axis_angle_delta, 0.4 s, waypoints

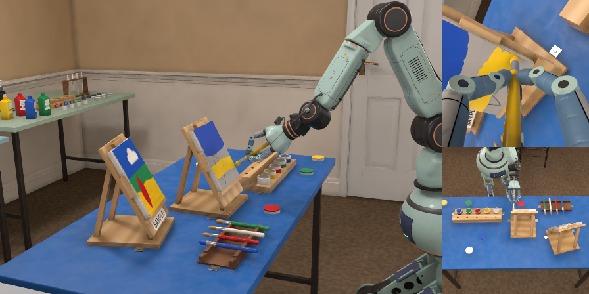R 532 21 158, 78 -24 -58, -56 15 -81, 6, tips 0 -12 145, 10 4 145, -9 4 145. Base. Camera 427 1634 608, 12 -96 -25, -99 -12 -1

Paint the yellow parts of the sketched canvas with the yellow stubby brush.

position: 0.7 3.4 -0.5; rotation: -0.87 -0.25 0.42 0.1; gripper: 1.1; thumb: 0.0 2.4 -1.6; index: -2.0 -1.8 -1.8; middle: 1.8 -1.4 -1.4
base: 0.0 0.0 0.0
